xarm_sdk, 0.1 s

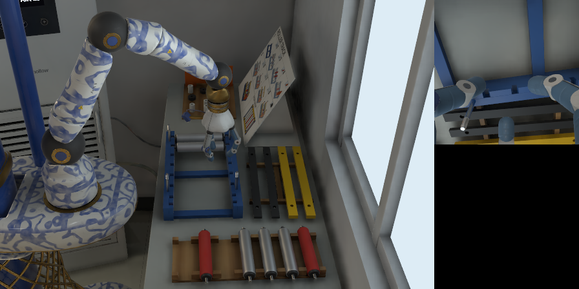R 466 127 138, 0 1 -100, 59 81 0, 51, tips 0 -33 146, 29 17 147, -29 17 147. Base. Camera 442 -1184 1071, 1 82 -57, 100 -1 0
arm.set_servo_cartesian([466.5, 126.8, 138.4, 179.8, -0.2, 143.6])
arm.set_gripper_position(304)
arm.move_thumb(0.0, -32.8, 146.5)
arm.move_index(29.1, 16.7, 146.7)
arm.move_middle(-29.4, 16.7, 147.0)
base.move(0.0, 0.0, 0.0)

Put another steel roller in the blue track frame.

arm.set_servo_cartesian([483.7, 75.1, 139.1, 179.8, -0.2, 133.1])
arm.set_gripper_position(306)
arm.move_thumb(0.0, -33.2, 146.6)
arm.move_index(29.4, 16.6, 146.7)
arm.move_middle(-30.1, 17.2, 147.0)
base.move(-0.2, -0.1, 0.0)
